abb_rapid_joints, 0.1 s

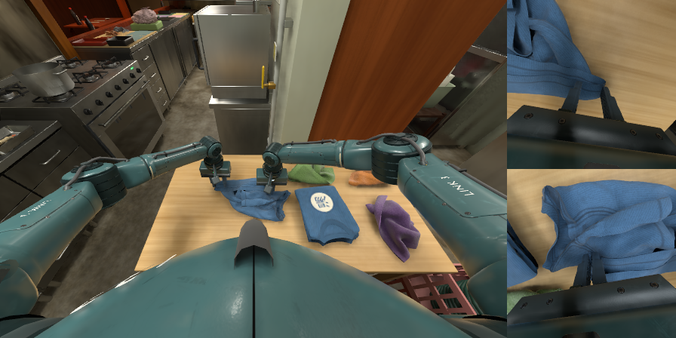R joints 75 14 -109 69 84 -64 59, 495 -66 834, -1 0 -100, 0 100 0, 5. L joints 62 22 -84 62 68 -74 42, 535 146 830, 0 0 -100, 1 100 0, 36. Torso joints 490. Base. Head 0 49. Camera 107 0 1415, 66 0 -75, 0 -100 0
T_ROB_R: MoveAbsJ [74.6,13.9,-109.3,69.0,83.7,-63.8,59.1], vmax, fine, tool0;
T_ROB_R: g_MoveTo 5.5;
T_ROB_L: MoveAbsJ [61.9,21.6,-84.1,62.4,68.5,-74.2,42.1], vmax, fine, tool0;
T_ROB_L: g_MoveTo 35.7;
Set_torso [490.3];
Set_base [0.0,0.0,0.0];
Set_head [0.1,48.8];

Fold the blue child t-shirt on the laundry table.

T_ROB_R: g_MoveTo 7.2;
T_ROB_L: MoveAbsJ [61.8,20.8,-84.0,61.2,68.5,-73.9,41.7], vmax, fine, tool0;
